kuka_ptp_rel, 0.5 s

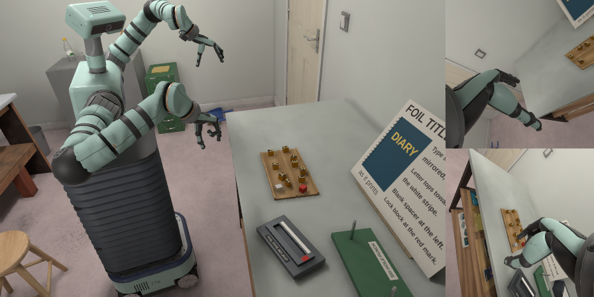R joints -38 85 64 123 119 -83 23, 354 -441 1075, 4 -13 -99, 93 36 -1, 29, tips 13 10 105, 13 67 105, 5 37 62. L joints 133 37 -83 94 123 -101 117, 465 -53 1191, 0 0 -100, -100 0 0, 81, tips 13 10 103, 18 -89 104, 3 -90 105. Torso joints 232. Base. Camera 219 -1188 1554, 18 81 -56, 95 -28 -10

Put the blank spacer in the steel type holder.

R: PTP_REL {A1 17.29, A2 7.75, A3 -32.73, A4 -16.37, A5 4.00, A6 20.68, A7 -51.40}
R: GRIP(17.0)
R: SET_thumb({thumb_x 0.1, thumb_y 5.0, thumb_z -0.3})
R: SET_index({index_x -0.9, index_y -4.6, index_z 0.1})
R: SET_middle({middle_x 1.0, middle_y -0.1, middle_z 0.0})
L: PTP_REL {A1 0.03, A2 0.02, A3 0.00, A4 0.06, A5 0.02, A6 -0.01, A7 0.05}
